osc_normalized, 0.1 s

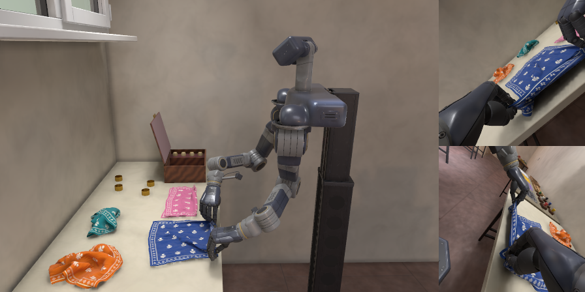R 364 71 838, 1 6 -100, 9 99 6, 0, tips 16 46 121, 22 51 126, 3 47 126, -13 47 122, -27 49 109. L 325 306 838, 34 1 -94, -94 -2 -34, 0, tips 17 -49 122, 23 -55 127, 5 -40 121, -12 -47 122, -28 -49 109. Base. Camera 165 1309 1542, 13 -95 -29, -99 -14 0

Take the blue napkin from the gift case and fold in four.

[0.000, 0.000, 0.000, 0.000, 0.000, 0.000, 1.00, 0.000, 0.000, 0.000, 0.000, 0.000, 0.000, 0.000, 0.000, 0.000, 0.000, 0.000, 0.000, 0.000, 0.000, 0.000, 0.000, 0.000, 0.000, 0.000, 0.000, 0.000, 1.00, 0.000, 0.000, 0.000, 0.000, 0.000, 0.000, 0.000, 0.000, 0.000, 0.000, 0.000, 0.000, 0.000, 0.000, 0.000, 0.000, 0.000, 0.000]
